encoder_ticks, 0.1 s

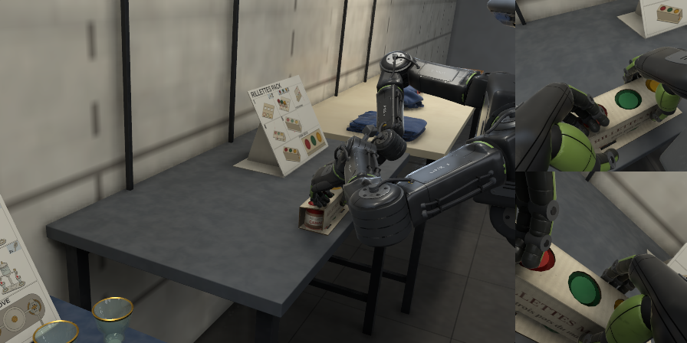R joints 98 25 -127 125 29 -82 124, 443 -96 870, 19 -3 -98, 98 -10 19, 65, tips 16 9 125, 21 89 125, 4 89 126, -13 92 121, -30 107 101. L joints 64 45 -79 124 49 -54 79, 406 15 915, -19 -49 -85, -96 26 6, 29, tips 15 -25 124, 21 -69 125, 4 -69 125, -12 -69 121, -28 -71 109. Torso joints 413. Base. Camera 185 1273 1427, 31 -89 -34, -94 -35 5
3159,2337,602,3475,2381,1119,3458,65,16,9,125,21,89,125,4,89,126,-13,92,121,-30,107,101,2771,2560,1151,3455,2609,1434,2950,29,15,-25,124,21,-69,125,4,-69,125,-12,-69,121,-28,-71,109,413,0,0,2048

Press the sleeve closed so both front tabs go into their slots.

3159,2340,603,3477,2382,1118,3459,51,17,24,124,20,83,126,4,83,125,-12,92,121,-29,107,100,2771,2554,1150,3438,2616,1441,2940,29,15,-25,124,21,-69,125,4,-69,125,-13,-69,122,-28,-70,110,413,0,0,2048
